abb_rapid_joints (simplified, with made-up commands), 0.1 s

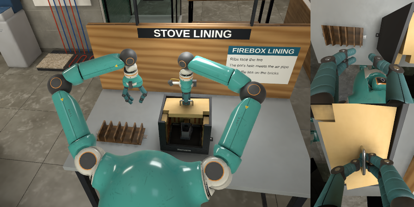R joints 136 58 -84 94 120 -98 63, 461 -99 235, -2 -1 -100, 100 6 -2, 0, tips 0 -1 142, 12 2 144, -12 1 145. L joints 148 68 -92 102 -52 96 -25, 420 138 271, 0 -1 -100, 0 -100 1, 29, tips 0 23 145, 12 -23 147, -12 -22 146. Torso joints 424. Base. Camera -442 -158 1038, 73 17 -66, 17 -98 -7
T_ROB_R: MoveAbsJ [136.4,57.9,-83.7,93.9,120.2,-97.6,63.1], v10, fine, tool0;
T_ROB_R: g_MoveTo 0.0;
T_ROB_R: Set_thumb [0.0,-1.1,142.1];
T_ROB_R: Set_index [11.5,2.4,144.1];
T_ROB_R: Set_middle [-11.5,1.3,144.7];
T_ROB_L: MoveAbsJ [147.8,67.8,-92.1,102.2,-52.3,95.6,-25.2], v10, fine, tool0;
T_ROB_L: g_MoveTo 28.8;
T_ROB_L: Set_thumb [0.0,23.4,145.4];
T_ROB_L: Set_index [11.5,-22.6,146.5];
T_ROB_L: Set_middle [-11.5,-22.3,146.4];
Set_torso [424.2];
Set_base [0.0,0.0,0.0];

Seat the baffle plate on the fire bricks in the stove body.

T_ROB_R: MoveAbsJ [135.3,58.3,-83.8,95.9,119.4,-96.1,64.1], v80, fine, tool0;
T_ROB_R: g_MoveTo 0.5;
T_ROB_R: Set_thumb [0.0,16.4,130.3];
T_ROB_R: Set_index [11.5,-12.3,135.6];
T_ROB_R: Set_middle [-11.5,-14.6,135.2];
T_ROB_L: MoveAbsJ [147.8,67.8,-92.1,102.3,-52.3,95.5,-25.2], v10, fine, tool0;
T_ROB_L: g_MoveTo 28.9;
T_ROB_L: Set_thumb [0.0,23.0,145.0];
T_ROB_L: Set_index [11.5,-22.7,146.5];
T_ROB_L: Set_middle [-11.5,-21.7,146.2];
